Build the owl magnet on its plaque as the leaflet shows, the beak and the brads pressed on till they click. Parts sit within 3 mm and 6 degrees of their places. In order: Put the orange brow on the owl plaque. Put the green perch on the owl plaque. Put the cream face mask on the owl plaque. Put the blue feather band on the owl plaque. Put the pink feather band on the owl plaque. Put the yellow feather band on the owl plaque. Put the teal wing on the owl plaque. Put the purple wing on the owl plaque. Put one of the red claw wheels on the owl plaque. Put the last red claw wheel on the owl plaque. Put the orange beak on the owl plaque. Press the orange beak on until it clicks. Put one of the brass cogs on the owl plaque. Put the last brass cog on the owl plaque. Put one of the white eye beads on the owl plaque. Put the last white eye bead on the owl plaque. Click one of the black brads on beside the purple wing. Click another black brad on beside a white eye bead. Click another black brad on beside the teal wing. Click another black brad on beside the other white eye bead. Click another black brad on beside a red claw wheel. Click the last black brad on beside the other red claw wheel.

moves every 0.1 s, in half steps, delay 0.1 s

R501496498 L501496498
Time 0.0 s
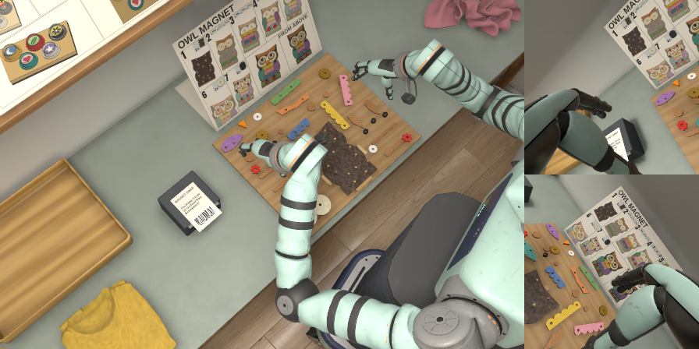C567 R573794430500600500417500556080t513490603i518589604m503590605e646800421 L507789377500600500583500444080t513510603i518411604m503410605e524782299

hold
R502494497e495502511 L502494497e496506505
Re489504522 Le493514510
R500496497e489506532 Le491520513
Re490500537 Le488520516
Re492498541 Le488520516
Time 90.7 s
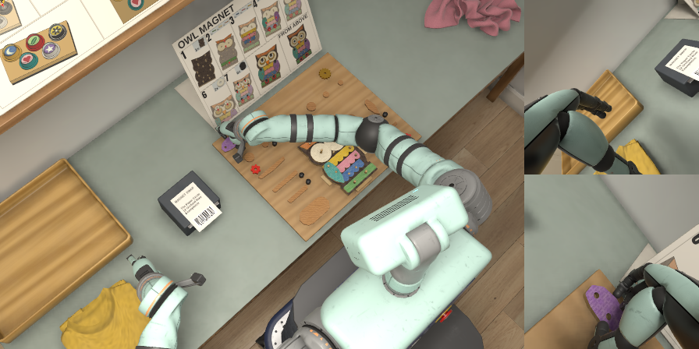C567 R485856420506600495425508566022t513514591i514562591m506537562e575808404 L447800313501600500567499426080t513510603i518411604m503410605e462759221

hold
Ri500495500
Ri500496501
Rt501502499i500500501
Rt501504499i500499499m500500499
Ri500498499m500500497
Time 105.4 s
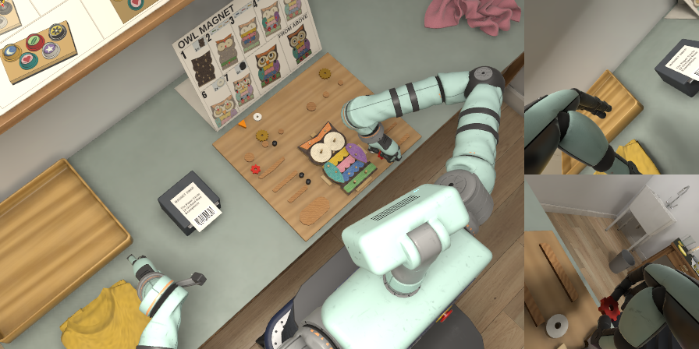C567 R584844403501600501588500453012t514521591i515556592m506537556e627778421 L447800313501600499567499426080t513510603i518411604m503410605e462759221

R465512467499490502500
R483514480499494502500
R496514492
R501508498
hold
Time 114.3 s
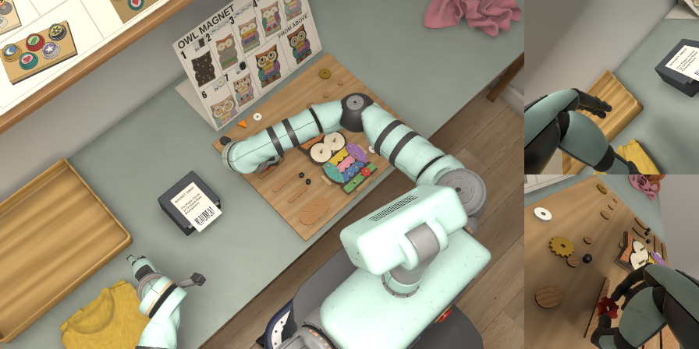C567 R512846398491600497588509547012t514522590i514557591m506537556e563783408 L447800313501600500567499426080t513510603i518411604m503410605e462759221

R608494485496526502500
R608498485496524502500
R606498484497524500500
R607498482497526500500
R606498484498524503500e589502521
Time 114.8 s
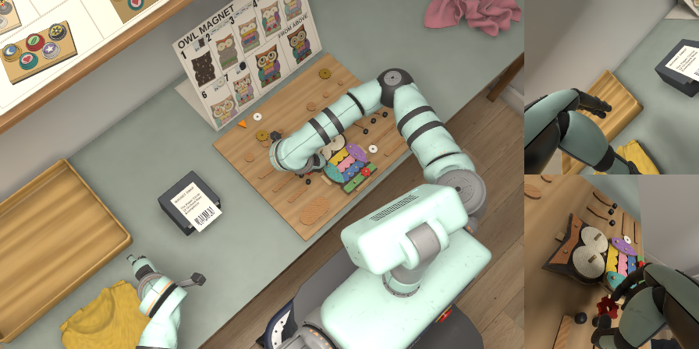C567 R540844394486599497596514526012t514522590i514557591m506537556e584778420 L447800313501600500567499426080t513510603i518411604m503410605e462759221

R599500486499522502500e588504515
R591500487499522502500
R575504488497518500500
R556508491498512499500
R532510494500508500500
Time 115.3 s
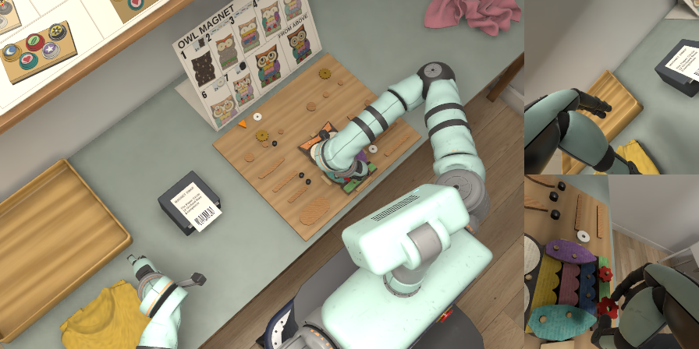C567 R565845390483598499598517506012t514522590i514557591m506537556e608778423 L447800313501600500567499426080t513510603i518411604m503410605e462759221

R515512496
R506508499
hold
hold
hold
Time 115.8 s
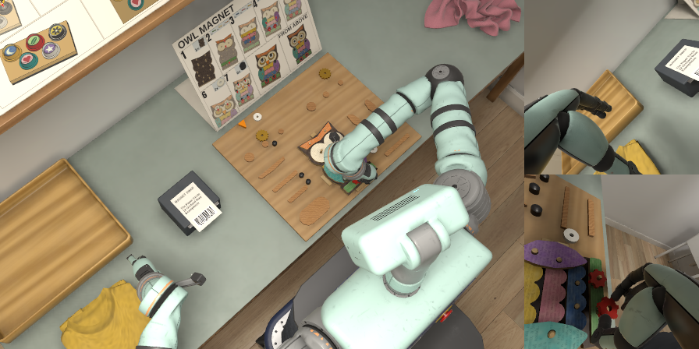C567 R570847389483598500598517503012t514522590i514557591m506537556e612779423 L447800313501600500567499426080t513510603i518411604m503410605e462759221

R501500498504502498500
R498504499508506496500
R498504499509506494500
R500502497506504495500
R501504498504502498500
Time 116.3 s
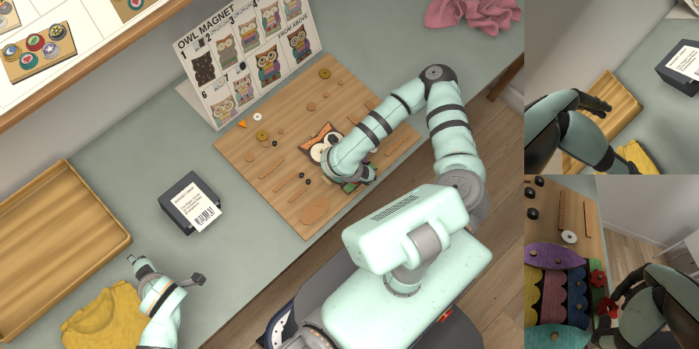C567 R569849389486599506599514500012t514522590i514557591m506537556e608780423 L447800313501600500567499426080t513510603i518411604m503410605e462759221

R503506500
R503504500
hold
hold
hold
R501502498
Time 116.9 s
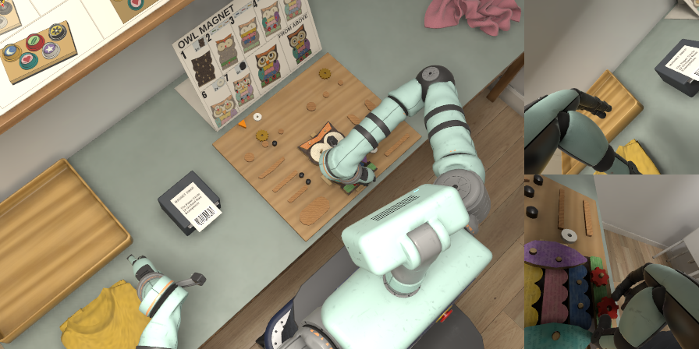C567 R569850389487599507599513500012t514522590i514557591m506537556e607781423 L447800313501600500567499426080t513510603i518411604m503410605e462759221

R503504500
R503504500
R502504501t501502500i500498499
Rt500501500i500499500
R501500498t500499500i500501500
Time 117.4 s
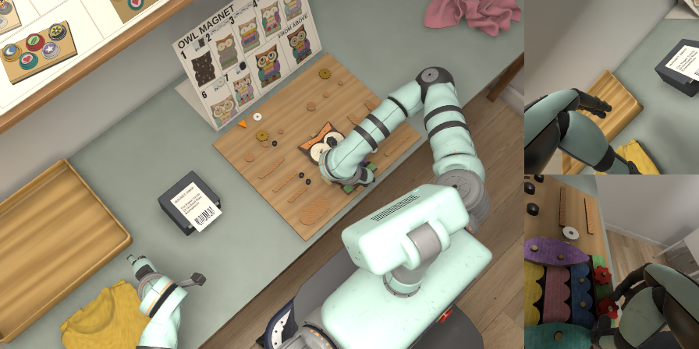C567 R569852389487599507599513500012t514522591i514557591m506537556e607782423 L447800313501600500567499426080t513510603i518411604m503410605e462759221

Ri500502500
Rt500498500i500503500
Rt500497500i500503500
Rt499495500i499504500m500500503
R503496500m500500504
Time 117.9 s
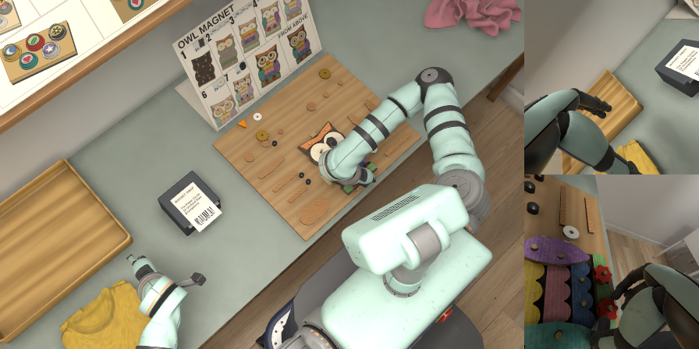C567 R569852389487599507599513500016t514519591i514560591m506537556e607782423 L447800313501600500567499426080t513510603i518411604m503410605e462759221

Rm500500505
Rt500499500i500501500
hold
hold
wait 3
R501488498
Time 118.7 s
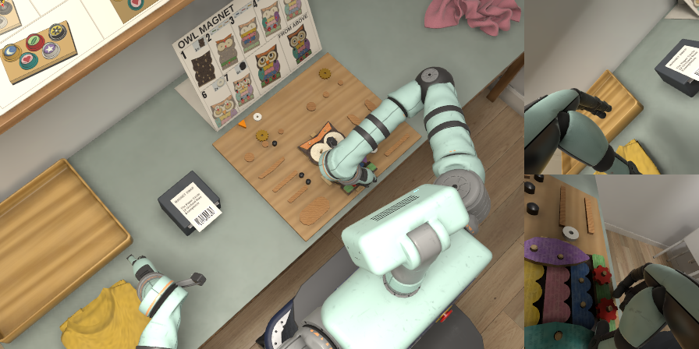C567 R569852389487599507599513500021t513516590i514563591m506537562e607782423 L447800313501600500567499426080t513510603i518411604m503410605e462759221

R500478500500502500500t500503500i500497500
R496468502498510499500t500502500i500499500
R486462505498520499500t500503499i500497499m500500498
R470468510498540499500t501503500i500497500m500500501
R458480514497558498500t500501500i500498500m499500500
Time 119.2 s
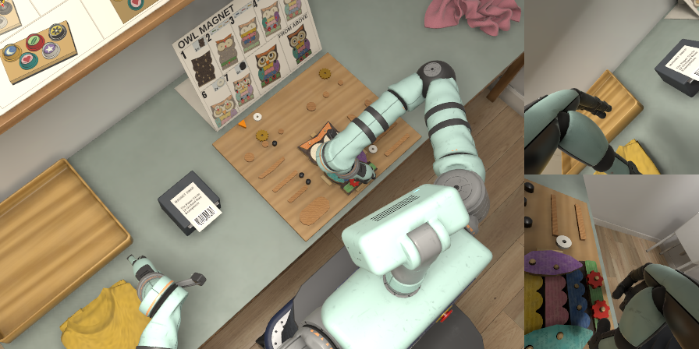C567 R567844390488599508598513487017t513518590i514560591m506537561e606777424 L447800313501600500567499426080t513510603i518411604m503410605e462759221

R450490518497568498500m500500501
R446494520497574498500i500499500
R445496521496574499500t500502499i500497499m500500498
R445498521497574500500t501500500i500499500m500500501
R446498520497576500500t501503500i501498500m500500499
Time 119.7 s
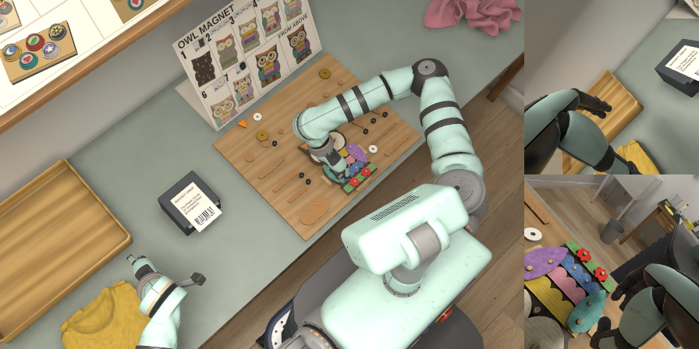C567 R552843396497600509568509428014t513520590i514557591m505537561e601774423 L447800313501600500567499426080t513510603i518411604m503410605e462759221

R446498520496576502500t501500501i500501501m500500501
R445498521496576502500
R446498520496576502500
R447498521496576505500
R447498521496576505500
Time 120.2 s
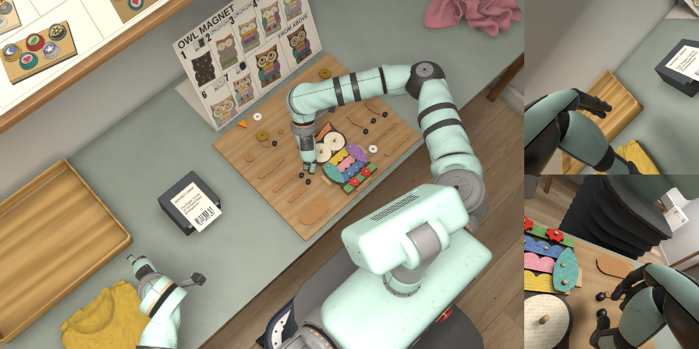C567 R536843401503600505502505400014t515520591i514558592m505536562e600777423 L447800313501600500567499426080t513510603i518411604m503410605e462759221

R447498521496576505500
R449498519498574506500
R454498519499566504500
R461498516499556504500
R470498510501546506500e502494501
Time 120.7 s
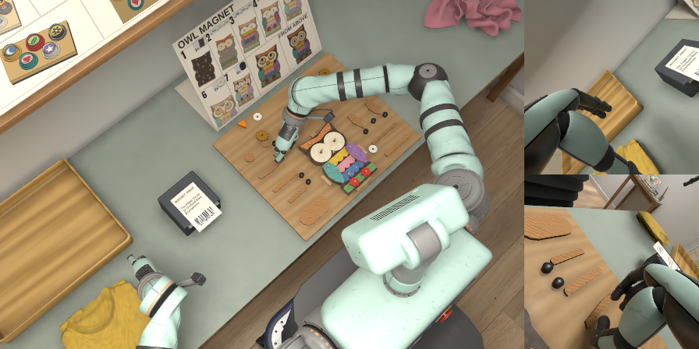C567 R521843407503600500438502421014t515520591i514558592m505536562e602779423 L447800313501600500567499426080t513510603i518411604m503410605e462759221

R477498508501536506500e499490502
R485498504500524503500
R493498502500514503500
R499498502500506503500
hold
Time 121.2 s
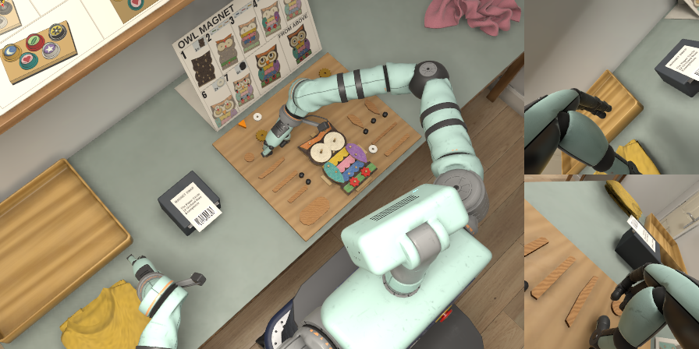C567 R516843409500600500420500440014t515520591i514558592m505536562e602777423 L447800313501600500567499426080t513510603i518411604m503410605e462759221

hold
hold
R501496498e498502503 L501504498e500500503
R501494498e498506506 L501514498e499510502
Re501510508 L503522500e498526503
Re502512511 L503526500e495538504
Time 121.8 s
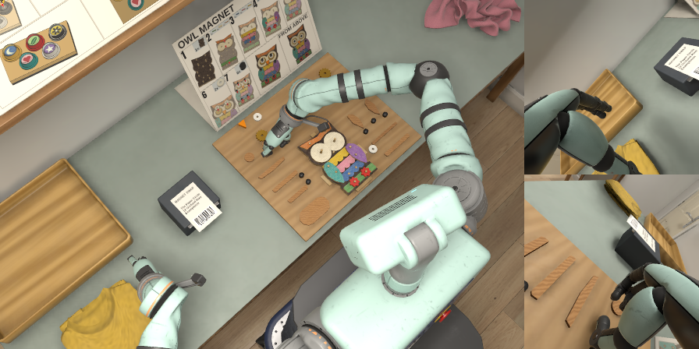C567 R516843409500600500420500440014t515520591i514558592m505536562e603777424 L447802313501600500567499426080t513510603i518411604m503410605e462760221

R503498500e502516511 L501528498e495546504
Re500516510 L501524498e495542504
R501496498e500514507 L504516498e496532502
R502498497e498510503 L505506496e500518503
hold
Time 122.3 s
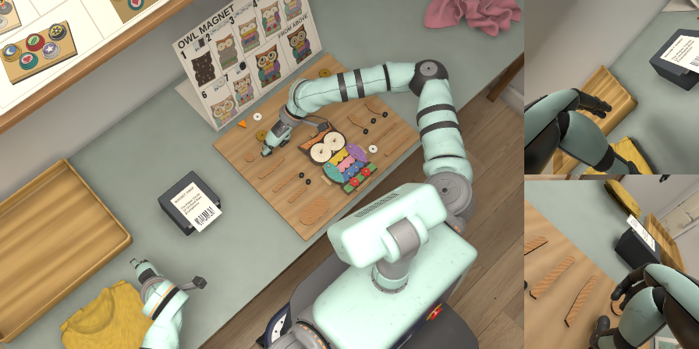C567 R515843409500600500420500440014t515520591i514558592m505536562e604781427 L447810314501600500568499426080t513510603i518411604m503410605e461772222

hold
hold
hold
hold
R495498506
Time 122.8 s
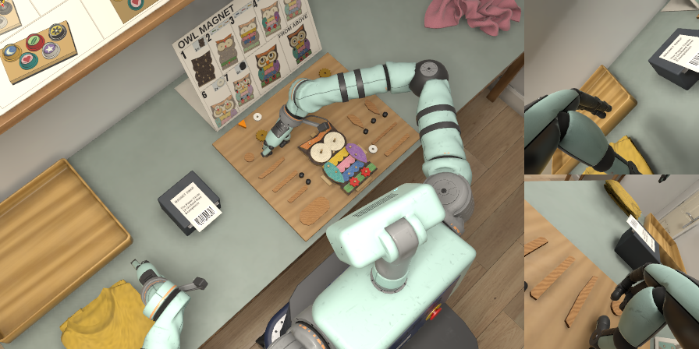C567 R516843409500600500420499440014t515520591i514558592m505536562e604781427 L447810313501600500567499426080t513510603i518411604m503410605e461773221

R485498517
R472498534
R457498548
R446498560501502498500
R440498568
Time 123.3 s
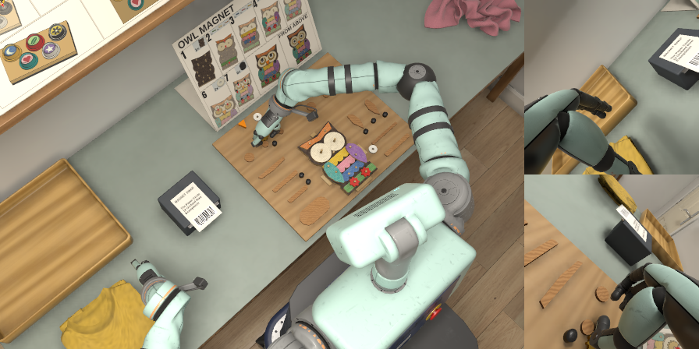C567 R506843420500600499420500440014t515520591i514558592m505536562e593785426 L447810313501600500567499426080t513510603i518411604m503410605e461773221

R442506566
R447514558
R461522543
R475528527
R489526515
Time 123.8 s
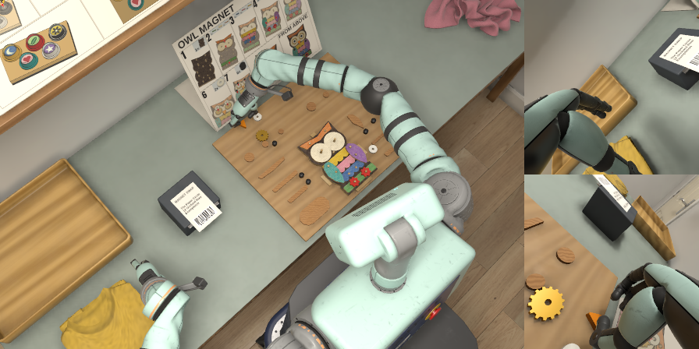C567 R493847433501600499420500440014t515520591i514558592m505536562e577790421 L447810313501600500567499426080t513510603i518411604m503410605e461773221

R498516506
R502506501
hold
hold
hold
R504502498502498501500
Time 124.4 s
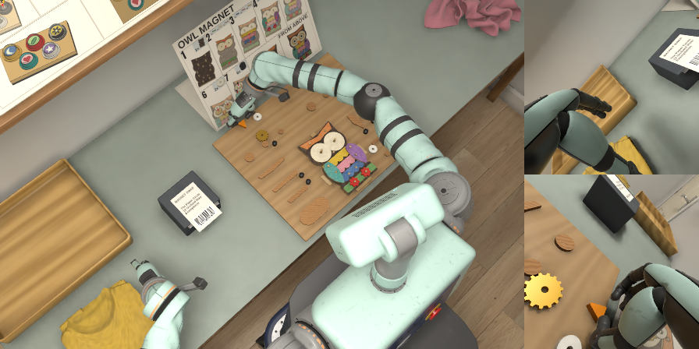C567 R492851435500600500420500440014t515520591i514558592m505536562e573793418 L447810313501600500567499426080t513510603i518411604m503410605e461773221

R504506498
R504514498
R504518498
R503516500
R503512500
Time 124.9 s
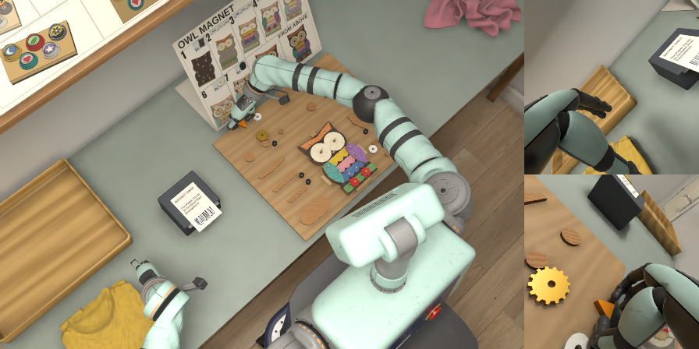C567 R492855434500600500420500440014t515520591i514558592m505536562e573795418 L447810313501600500567499426080t513510603i518411604m503410605e461773221

hold
R504500498500498500500
Rt500503499i500498500 L503496500
Rt500505500i500495501
Rt500505500
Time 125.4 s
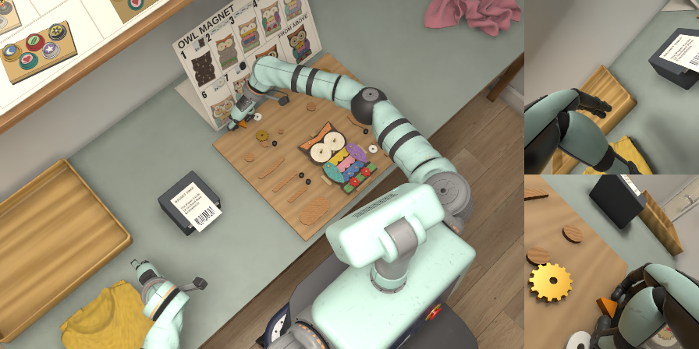C567 R492856434500600500421500439012t514521590i514557591m505536562e572796417 L447810313501600500567499426080t513510603i518411604m503410605e461773221

Ri500495500
Rt500502500i501495500
Rt500502500i501495500
Rt500502500i501495500
Rt500498500i500499500
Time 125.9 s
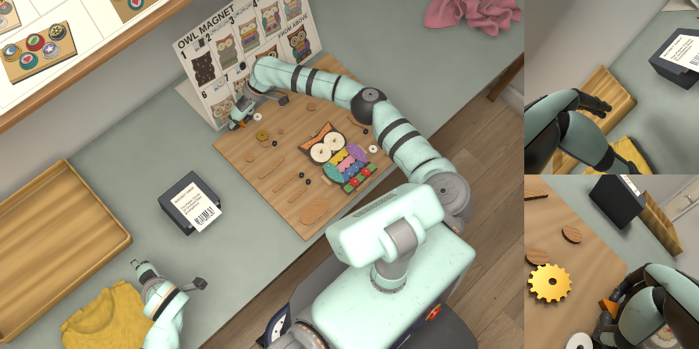C567 R492856434500600500421500439005t515526591i515552592m505536562e572796417 L447810313501600500567499426080t513510603i518411604m503410605e461773221

Rt500500499i500498499m500500499
Rm500500498
Rt500502499i500497499m500500497
R506492499
R506486499m500500498e499488502
